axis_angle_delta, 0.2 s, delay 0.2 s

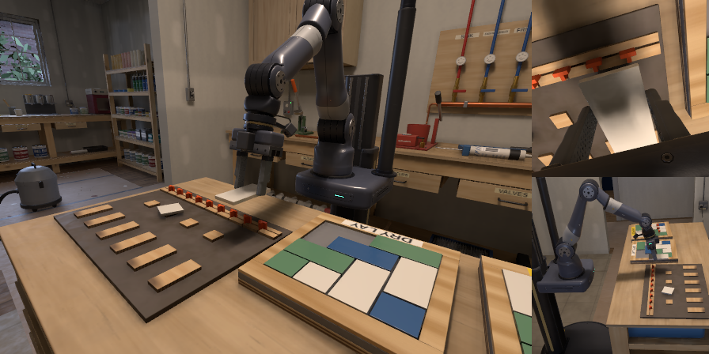R 565 47 114, 21 0 -98, 0 100 0, 54. Base. Camera 968 419 290, -75 -61 -27, -63 77 2

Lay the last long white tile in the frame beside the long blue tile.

position: -6.0 10.4 -1.0; rotation: 0.40 0.20 0.90 0.8; gripper: 4.4
base: 0.0 0.0 0.0
